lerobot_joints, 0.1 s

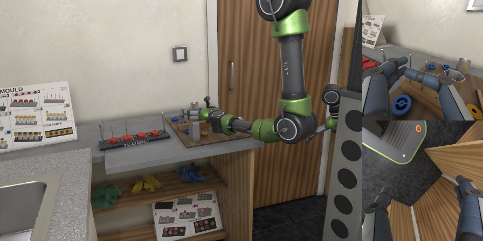R joints -37 -42 129 -4 -109 -2, 179 -160 824, 26 16 -95, 72 62 31, 126, tips 0 -75 146, 12 74 147, -12 74 147. L joints 12 -16 100 97 -31 -8, 577 291 968, 93 36 -3, 36 -93 0, 0, tips 0 -22 123, 12 -38 146, -12 -38 147. Torso joints 677. Base. Camera -605 881 1384, 86 -39 -33, -43 -90 -6
{"right_j1.pos": -37.2, "right_j2.pos": -42.4, "right_j3.pos": 128.9, "right_j4.pos": -3.6, "right_j5.pos": -108.5, "right_j6.pos": -2.5, "right_grip.pos": 100, "right_thumb_x.pos": 0.0, "right_thumb_y.pos": -74.9, "right_thumb_z.pos": 145.6, "right_index_x.pos": 11.5, "right_index_y.pos": 73.7, "right_index_z.pos": 146.7, "right_middle_x.pos": -11.5, "right_middle_y.pos": 73.7, "right_middle_z.pos": 146.7, "left_j1.pos": 12.0, "left_j2.pos": -16.0, "left_j3.pos": 100.0, "left_j4.pos": 97.3, "left_j5.pos": -31.0, "left_j6.pos": -8.1, "left_grip.pos": 0, "left_thumb_x.pos": 0.0, "left_thumb_y.pos": -21.6, "left_thumb_z.pos": 122.7, "left_index_x.pos": 11.5, "left_index_y.pos": -37.7, "left_index_z.pos": 146.5, "left_middle_x.pos": -11.5, "left_middle_y.pos": -37.5, "left_middle_z.pos": 146.9, "t1.pos": 677.5, "forward.pos": 0.0, "left.pos": 0.0, "turn_left.pos": 0.0}

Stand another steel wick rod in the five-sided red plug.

{"right_j1.pos": -37.2, "right_j2.pos": -42.4, "right_j3.pos": 128.9, "right_j4.pos": -3.6, "right_j5.pos": -108.5, "right_j6.pos": -2.5, "right_grip.pos": 100, "right_thumb_x.pos": 0.0, "right_thumb_y.pos": -74.8, "right_thumb_z.pos": 145.6, "right_index_x.pos": 11.5, "right_index_y.pos": 73.6, "right_index_z.pos": 146.8, "right_middle_x.pos": -11.5, "right_middle_y.pos": 73.6, "right_middle_z.pos": 146.8, "left_j1.pos": 6.5, "left_j2.pos": -14.5, "left_j3.pos": 92.3, "left_j4.pos": 115.2, "left_j5.pos": -27.7, "left_j6.pos": -27.5, "left_grip.pos": 0, "left_thumb_x.pos": 0.0, "left_thumb_y.pos": -21.7, "left_thumb_z.pos": 122.7, "left_index_x.pos": 11.5, "left_index_y.pos": -37.4, "left_index_z.pos": 146.6, "left_middle_x.pos": -11.5, "left_middle_y.pos": -38.0, "left_middle_z.pos": 146.2, "t1.pos": 677.6, "forward.pos": 0.0, "left.pos": 0.0, "turn_left.pos": 0.0}
